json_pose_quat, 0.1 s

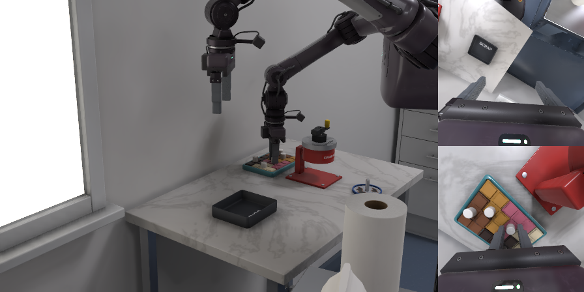R 441 -428 38, 0 0 -100, -35 94 0, 28. L 514 127 378, 0 0 -100, 0 100 0, 110. Base. Camera 255 1477 743, 18 -93 -33, -98 -19 0
{"right": {"position": [0.441, -0.428, 0.038], "rotation": [0.000, -0.178, 0.984, 0.000], "gripper": 0.028}, "left": {"position": [0.514, 0.127, 0.378], "rotation": [0.001, 0.000, -1.000, -0.001], "gripper": 0.110}, "base": [0.000, 0.000, 0.000]}

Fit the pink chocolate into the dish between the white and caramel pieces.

{"right": {"position": [0.440, -0.429, 0.051], "gripper": 0.060}, "left": {"rotation": [0.000, 0.000, -1.000, 0.000]}}
